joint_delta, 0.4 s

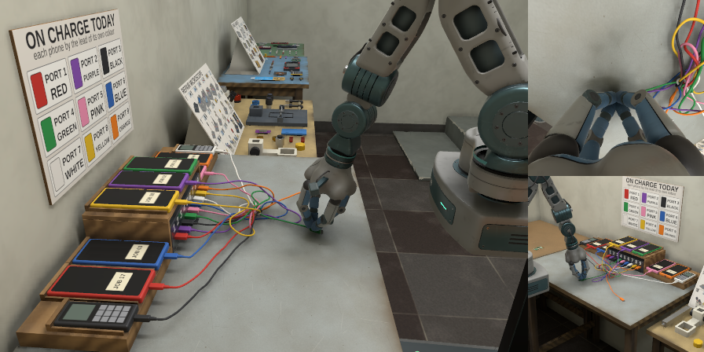R joints -72 96 27 136 0 2 46, 417 19 30, 24 -11 -97, 32 -93 19, 0, tips 0 -9 159, 10 0 160, 0 9 159, -11 0 159. Torso joints 597. Base. Camera 433 862 530, 11 -90 -42, -99 -12 0

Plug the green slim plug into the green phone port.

R465440506497575516634500t500516491i477500486m500479487r521500488
